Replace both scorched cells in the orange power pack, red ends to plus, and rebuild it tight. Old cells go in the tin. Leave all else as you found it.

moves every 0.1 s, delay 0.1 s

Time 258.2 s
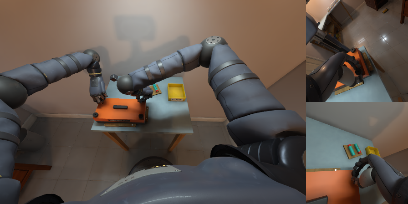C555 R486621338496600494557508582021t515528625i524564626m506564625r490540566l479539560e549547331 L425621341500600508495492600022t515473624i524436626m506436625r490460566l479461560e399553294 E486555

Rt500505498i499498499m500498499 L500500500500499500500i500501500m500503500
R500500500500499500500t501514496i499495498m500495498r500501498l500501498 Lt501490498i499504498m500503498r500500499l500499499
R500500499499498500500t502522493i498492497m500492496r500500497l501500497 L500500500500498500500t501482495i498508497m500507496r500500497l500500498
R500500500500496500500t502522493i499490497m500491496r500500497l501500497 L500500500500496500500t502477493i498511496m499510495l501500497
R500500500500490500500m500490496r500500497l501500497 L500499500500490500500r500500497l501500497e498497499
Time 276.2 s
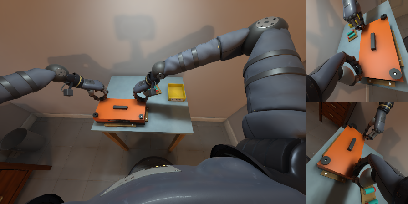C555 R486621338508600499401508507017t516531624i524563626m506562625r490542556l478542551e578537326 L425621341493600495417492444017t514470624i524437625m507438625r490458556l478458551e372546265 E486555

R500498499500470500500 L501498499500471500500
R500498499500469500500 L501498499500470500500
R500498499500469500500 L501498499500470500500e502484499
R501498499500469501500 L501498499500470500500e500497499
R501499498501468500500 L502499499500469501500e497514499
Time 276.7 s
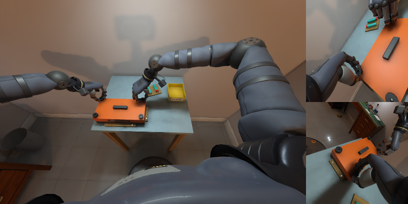C555 R486620338507600503412507453017t515531624i524563626m506562625r490542556l478542551e575549328 L425620341497600493459492409017t514470624i524437625m507438625r490457556l478458551e372538264 E486555

R501501498501464500500 L501499500500463501500
R501500499500459500500 L501498500500458500500
R501501500500453500500t500520493r500501499 L501499500500453501500
R501501500500447500500e457500504 L501500500500447501500
R501500500500444499500 L501500500500443501500
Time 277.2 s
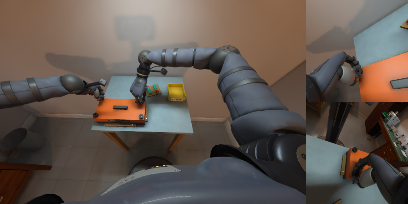C555 R486621338501600507474507404016t514531624i524562625m506562625r490543556l478542551e559554331 L425621341504600492538492408017t515470624i524437625m507439625r490457556l478458551e375543270 E486555

R501499500501442499500 L501499500500442501500
R501500500501442500500e463497498 L501499500500442501500t505479492m499508497e530505535
R501500501501442500500 L501499500499442501500
R501499501501453499500e477492497 L501498500499453501500
R500498500500475499500 L501497500499475501500
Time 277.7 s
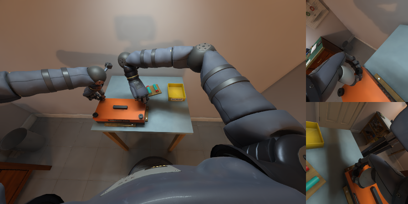C555 R486620338494600505568508427016t514531624i524562625m506562625r490543556l478542551e541552330 L425620341508600499598492484017t516469624i524436626m506439625r490457556l478458551e389547286 E486555

R500498500 L500497500
hold
R501499500501500500500
L501500500500500500500t502481493i498513495m500507497
R500500500 L500500500
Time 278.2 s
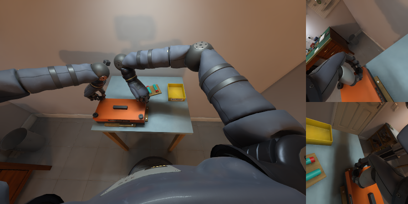C555 R486619338494600505573508432016t514531624i524562625m506562625r490543556l478542551e540551330 L425619341508600499599492490017t516469624i524436626m506439625r490457556l478458551e390547287 E486555

R500497500 L500496500
R500489500t502519494i498489496 L500489500
R502485500500508500500 L502486502500509500500
R506488499500523500500e515495502 L504488507500526500500
R511493499499537500500e526498503 L507493513500542501500e490488489
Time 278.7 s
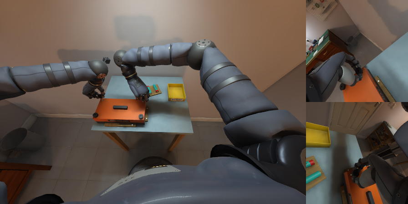C555 R487614338495600506561508421016t514531624i524562625m506562625r490543556l478542551e544549331 L426614343508600498596492473017t516469624i524436625m506439625r490457556l478458551e388544285 E486555

R516497500499547500500e539501503 L509497518501551501500e487491486
R519499500499551500500e548502501 L512499520501555500500e485496484
R520500499499552500500e554502497 L512500521501557500500e484500483
R519500499499550500500e554501493 L511501519501556500500e486504485
R516500500499546500500t503520493i497489496e550500492 L508504515501551500500e489502487
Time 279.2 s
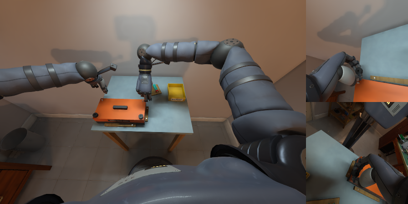C555 R497614337502600507475507404016t514531624i524562625m506562625r490543556l478542551e569549329 L431614353501600493529493404017t516469624i524436625m506439625r490457556l478458551e381542278 E486555

R514502500499542501500e546499488 L506507512502546499500e494501493
R511505500499537501500e538499488 L504511509502540499500e496505496
R507508500499532500500e529500489 L502514505501536499500e497510498
R504510500500530500500e524500490 L500517502501533499500e498516500
R503512500500529501500e522499490 L499518501501532499500t501480494i498513496m500507498e499520501
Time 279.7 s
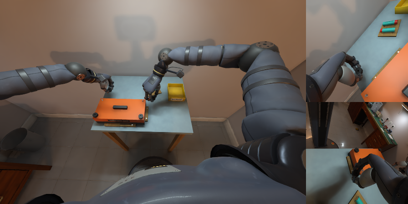C555 R502617337505600503419506441016t515531624i524562625m506562625r490543556l478542551e587549323 L433620357498600495456495410017t516469624i524436625m506439625r490457556l478458551e379546276 E486555

R502514500500529501500e518497491 L500520500501533499500e501530501
R501516500500530500500 L501520500501533500500e502542501
R500516500500530500500 L500520500501532500500e507546504
R500516500500528501500e504488497 L499517500501528499500e509534504
R500515500500527501500 L500514499501523499500
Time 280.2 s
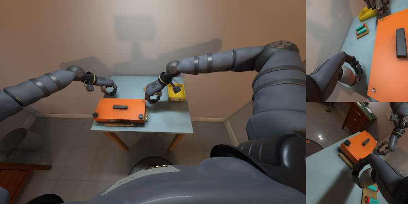C555 R502625337505600501400505491016t515531624i524562625m506562625r490543556l478542551e594545320 L433630357497600498415496448017t514469624i524437625m506438626r490457556l478458551e382564277 E486555

R501515499500527500500 L501511499501520500500
R500515498500526500500e501506500 L501511500500517500500
R500516499500528501500e509527497 L500513500500510500500
R500517501500529501500 L500515500500504501500
R500516502501519501500 L500509500t504481493m499508496
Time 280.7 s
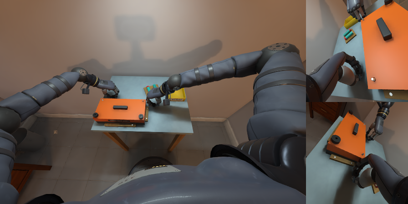C555 R502634337504600498409504541016t515531624i524562625m506562625r490543556l478542551e595551319 L433637357497600499405497470017t514469624i524437625m506438626r490457556l478458551e386570281 E486555

R499514501
R500509500
hold
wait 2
Rt501510497i499494498m500495498 Lt501490497i499507498m500503499
R500500501t500499500i500499500m500499500 L500500500t500499500i500501500m500501500
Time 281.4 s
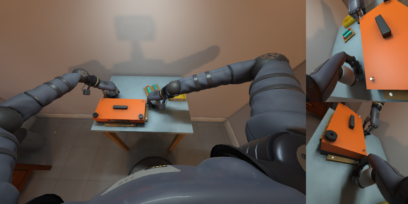C555 R502638337503600499411503546016t515531624i524562625m506562625r490543556l478542551e595555319 L433638357497600499405496470017t515469624i524437625m505439625r490457556l478458551e387571281 E486555

Rt500499500i500501500m500501500 Lt500501500i500498500m500499500
R500499500t500498500i500503500m500503500 L500499500t500502500i500497500m500497500
R500498500t500497500i500504500m500504500 L500498500t500503500i500496500m500496500
R500495500t500492500i499508500m500509500r500499502l500499501 L500495500t500508500i500493500m500491500r500501502l500501501
R500488500t500492500i500509500m500510500r500496503l501497503 L500488500t500508500i500493500m500491500r500503503l501503503
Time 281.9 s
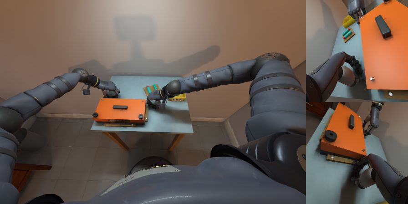C555 R502637337503600499411503546025t515527624i524567625m506566625r490543556l478541551e595554319 L434637357496600499405496470025t515473624i524432625m506434625r490457556l478458551e386570281 E486555

R500478500500503500500i500506500m500507500r500498506l501498505 L500478500500503500500r500502506l500501504
R500464499499516499500r500499504 L500461499500515500500i499498500m501497500r500501504l500501503
R499452498499531499500m501500500r500500503e499485500 L499449496500530501500l501500505e510477515
R494454491499541499500r500500502l500500502e484485509 L497451483500543501500t500501500r500500502e510474515
R488461483499547499500r500500502e464486518 L494462467500550501500r500500502l501500504
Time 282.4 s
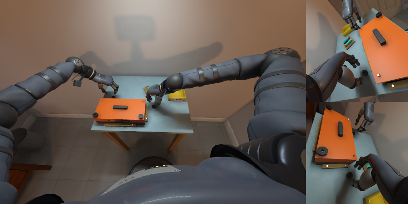C555 R502620336503600497430505571040t515520624i524574625m506574625r490540562l478539556e594548320 L433619355495600501400495501039t515480624i523426625m506426625r490460562l479461557e388561285 E486555

R481476473499550499500r500500502l500500502e441493526 L489479453500553501500r500500502l500500502
R474490464499550499500r500500502e420502527 L486493443500554501500r500500502
R472499460499549499500r500500502l501500502e411510521 L486500439500555501500r500500502
R473503460499549499500r500500502e410511510 L486503439499555501500r500500502
R478508466499545499500e421497501 L489508449500550501500
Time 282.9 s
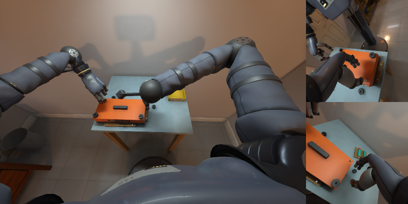C555 R491612320498600493513507599040t515519624i524574625m507574625r490540565l479539559e556549331 L427612328497600507446492584040t515480624i523426625m507426625r490460565l479461560e382557279 E486555

R485517475499539499500e439488495 L492518461500542501500e493497492
R493521487499526499500e463493495 L496522477499528501500e497497497
R498521496e485503498 L499521492
R500515500 L501515499499503500500
L501506501
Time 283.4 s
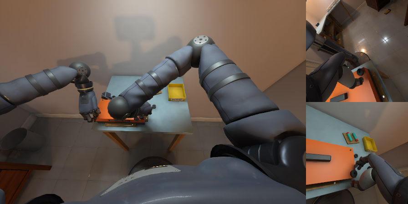C555 R485621311496600493558508581040t515519624i524574625m507574625r490540566l479539559e538548330 L424621315500600508496492600040t515480624i523426625m507426625r490460566l479461560e380558276 E486555

hold
hold
hold
Re503511501
Re506523501
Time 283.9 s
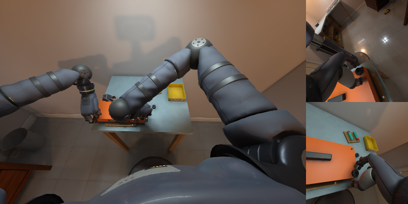C555 R484622311496600493557508582040t515519624i524574625m507574625r490540566l479539559e539550330 L424622315500600508496492600040t515480624i523426625m507426625r490460566l479461560e380558277 E486555

Re508528501
Re506530499
Rt500504500i500495500m500495500e506526499 Lt500495500i500505500m500505500
L500500499500499500500
Rt500504500i500495500m500495500e499497500 Li500505500m500505500
